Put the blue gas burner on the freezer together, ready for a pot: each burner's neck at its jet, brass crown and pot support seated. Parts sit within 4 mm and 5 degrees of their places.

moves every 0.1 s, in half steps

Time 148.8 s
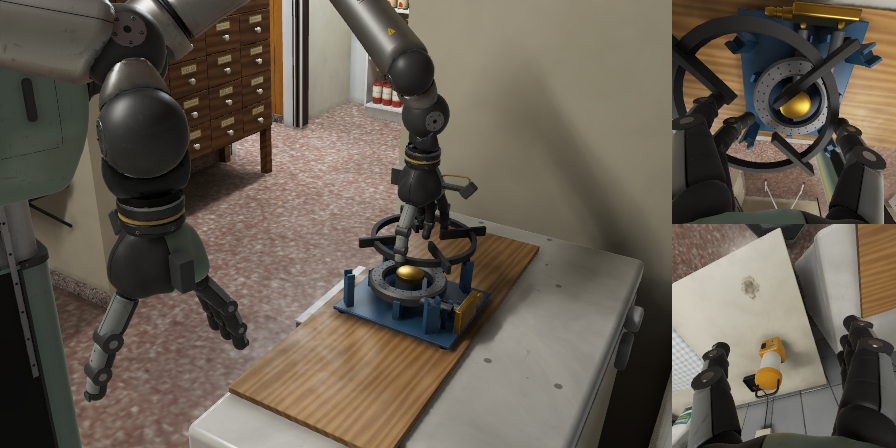C526 R459606387500600500574500567126t500425645i523574647m500574647r477574647e384516385 L536641514501600502450502414092t500568645i523428646m500458648r477430646e486515544

L464508451e513506476
L476514469e515512478
L486512485e513512485
L492502494e508508490
Le504504491
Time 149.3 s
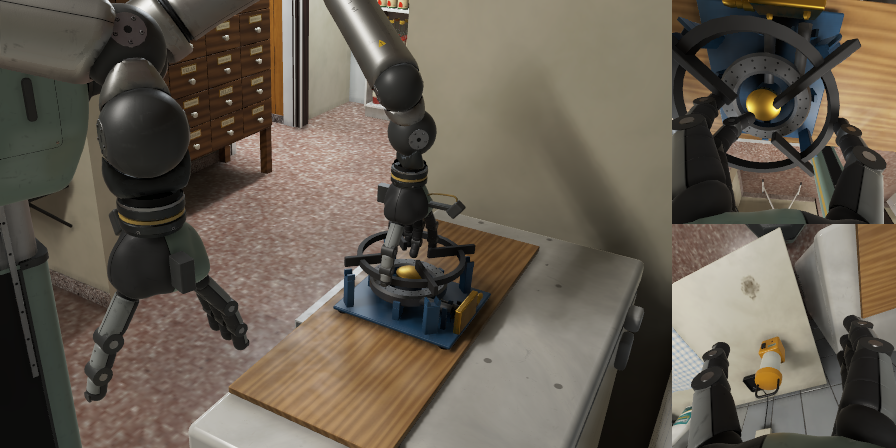C526 R459606387500600500575500567126t500425645i523574647m500574647r477574647e384516385 L530645507500600502450502414092t500568645i523428646m500458648r477430646e488517541

L496492501501498498500
Lt500473503i500521505
hold
L498494499
L497498495
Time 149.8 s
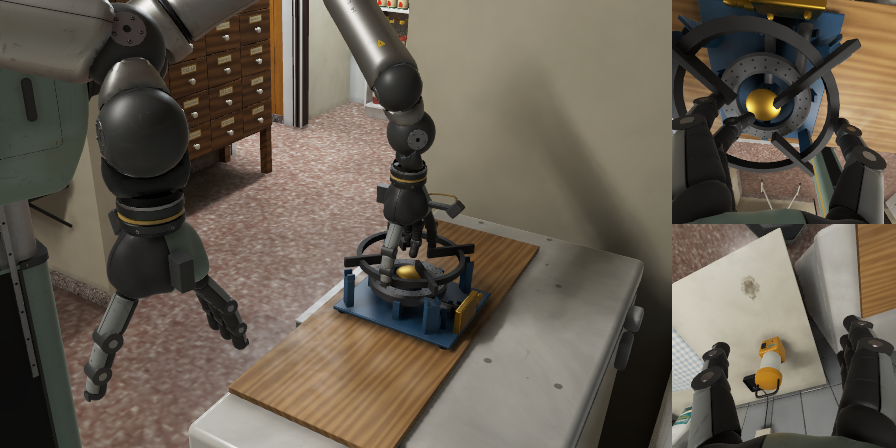C526 R459606387500600500574500567126t500425645i523574647m500574647r477574647e384516385 L530645506501600502450502413092t500568645i523428646m500458648r477430646e488517541

L496500493
L497502495
L496502499
L497502503
L496502501
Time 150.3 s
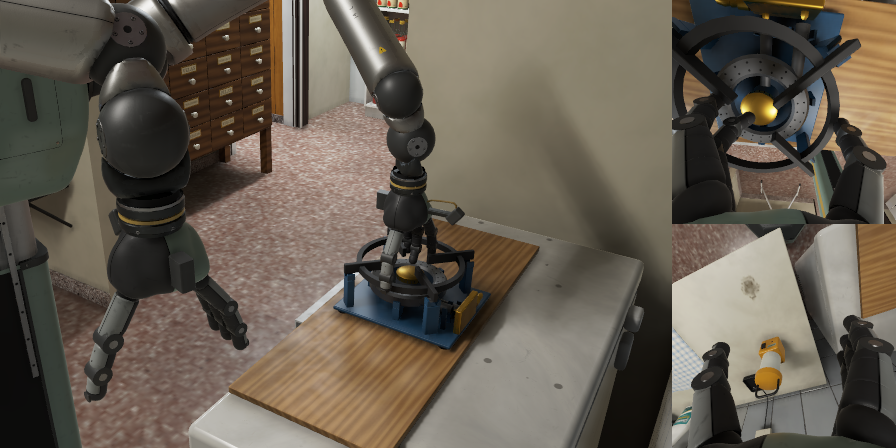C526 R459606387500600500574500567126t500425645i523574647m500574647r477574647e384516385 L530647505501600502450502413092t500568645i523429646m500458648r477430646e489519540

L496502501
L496502501
L498504500t500474503i500522505r500521504
L498502499
hold
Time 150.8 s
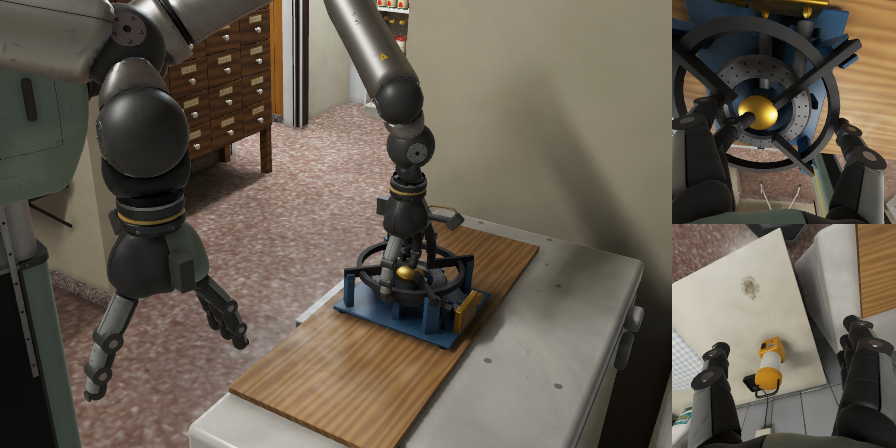C526 R459606388500600500574500567126t500425645i523574647m500574647r477574647e384516385 L531650506501600502451502413092t500568645i523429646m500458648r477430646e490520539

L496492501
hold
hold
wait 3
L496498499t500487503i500511503r500510503
L496500499t500499500i500500501r500500501
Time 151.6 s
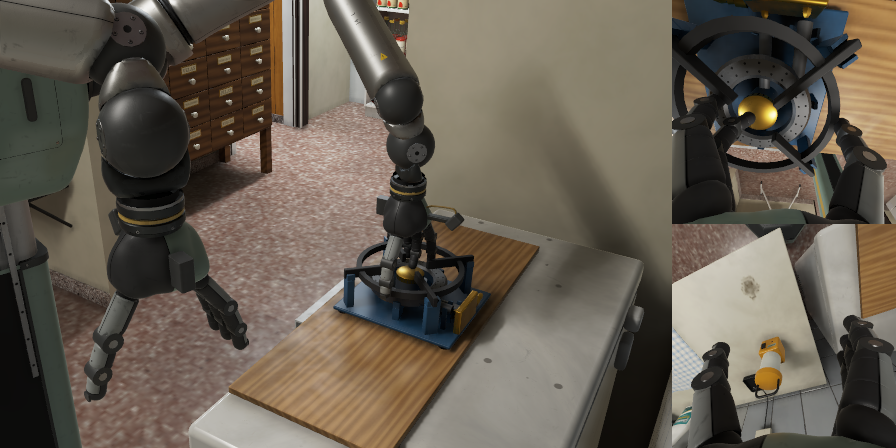C526 R459606388500600500574500567126t500425645i523574647m500574647r477574647e384516385 L530650506501600502451502413093t500568645i523429646m500458648r477431646e490520539

Lt500501500i500499500m500499500r500499500
hold
Lt500501500i500500501m500499500r500499500
L496498501500500500500i500500501m500498500
Lt500504500i500496499m500493500r500496500
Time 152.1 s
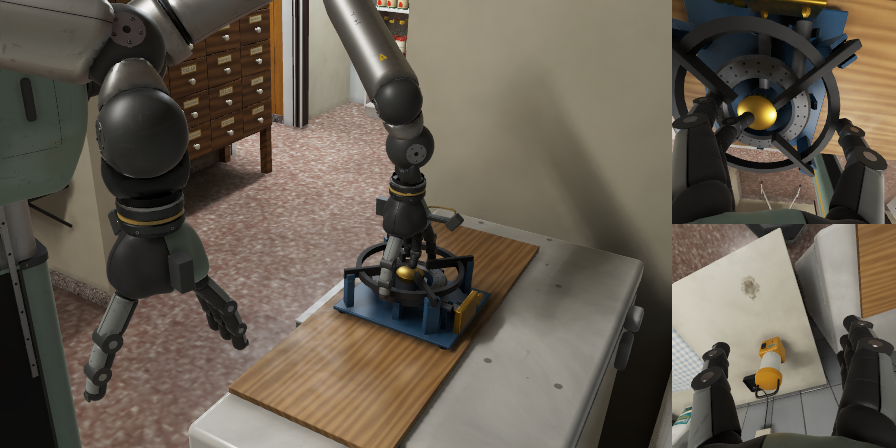C526 R459606387500600500574500567126t500425645i523574647m500574647r477574647e384516385 L530650505501600502450503413097t500571644i523425646m500457647r477427646e490520539

Lt500505500i500493496m500486499r500493497
L498496500t500505500i500489493m500480498r500489495
L498490500t500506499i500489493m500479499r500490494
L496472501t500509496i500490493m500481499r500490493
L496450501t500512493i500490493m500481495r500490493
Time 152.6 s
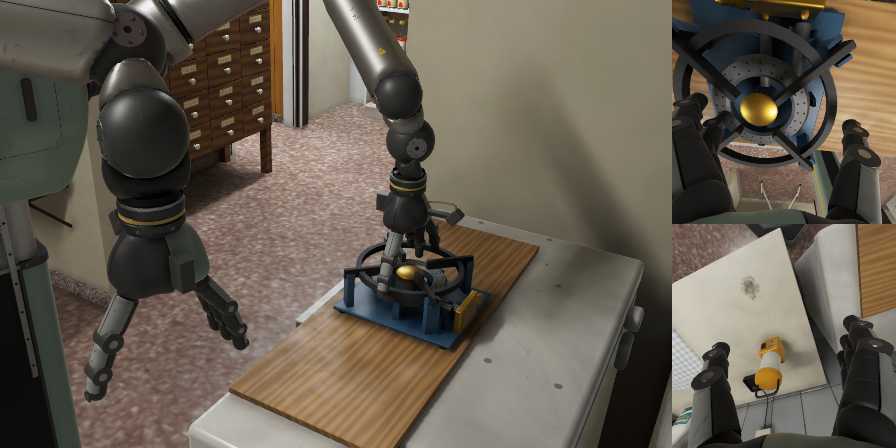C526 R459606387500600500574500567126t500425645i523574647m500574647r477574647e384516385 L530646505501600502450502413126t500581642i523412638m500428646r477414639e489519539

L496424501t500513491i500489493m500480491r500489492
L495408503t500514490i500487492m500481489r500487492
L494402501t500513490i500491494m500483490r500489493
L496406501t500513489m500485491
L496424501m500489493e475474508
